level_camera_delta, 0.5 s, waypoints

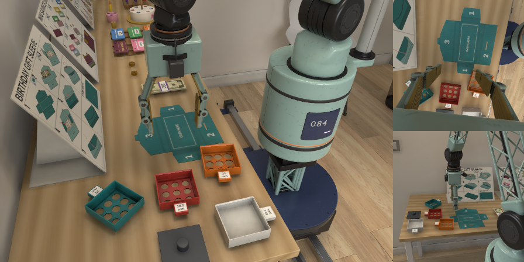R -54 520 688, -1 100 3, 98 0 22, 114. Camera 1387, 0 62 78, 100 -1 0

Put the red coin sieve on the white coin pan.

R509532364496501499500
